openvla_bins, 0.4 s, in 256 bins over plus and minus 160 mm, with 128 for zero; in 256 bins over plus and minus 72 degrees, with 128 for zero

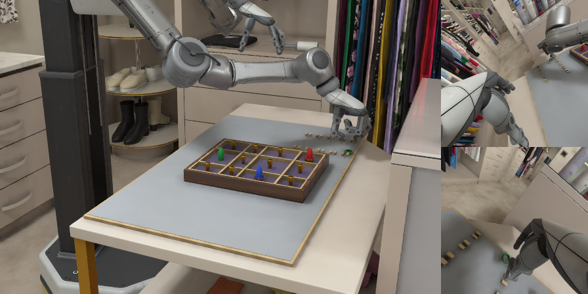R 352 -23 1497, 0 93 35, 96 10 -27, 11, tips 17 31 122, 18 70 124, 7 47 80, -11 43 71. L 125 -309 1725, 0 94 35, -98 -7 19, 104, tips 9 10 133, 25 -112 135, 6 -113 135, -11 -113 131. Base. Camera 563, 0 -94 -35

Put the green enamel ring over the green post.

128 134 132 128 128 128 26 128 128 128 128 128 128 128 128 128 128 128 128 128 128 128 128 128 128 255 128 128 128 128 128 128 128 128 128 128 128 128 128 128 128
